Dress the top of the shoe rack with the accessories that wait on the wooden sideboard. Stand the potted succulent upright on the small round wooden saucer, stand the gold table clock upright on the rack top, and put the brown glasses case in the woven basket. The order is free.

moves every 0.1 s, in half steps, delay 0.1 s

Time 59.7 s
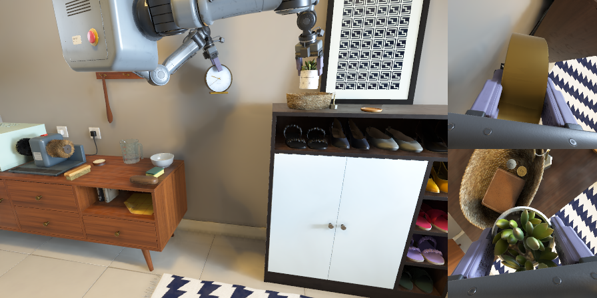C518 R601506516525592529576500435074e549452432 L502501603540591509523500403048e422505550

B536442476
B535445477
L497498501 B533447478
B531450479
B529453480
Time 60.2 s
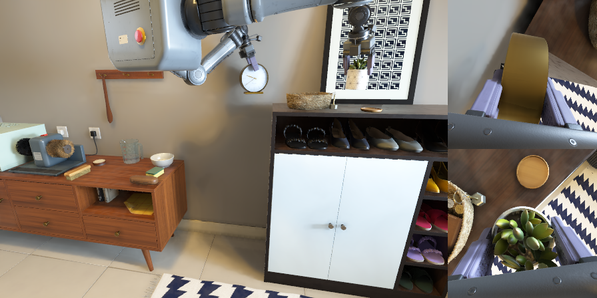C518 R638506499528592527570500429074e583452418 L546501593540591506515500401048e467505546

B527457482
B525461484
B522466486
B519471487
B516475489
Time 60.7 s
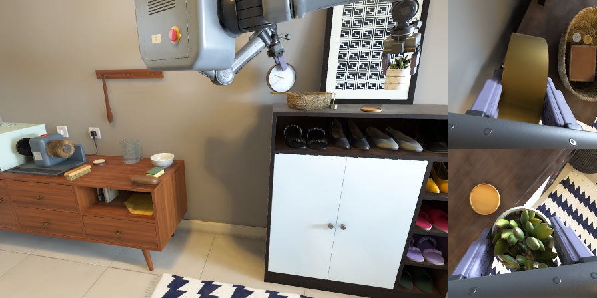C518 R667505482530592525565500424074e607452405 L582501583541591503509500400048e500505541

B512481492
B509486495
B505492497
hold
hold
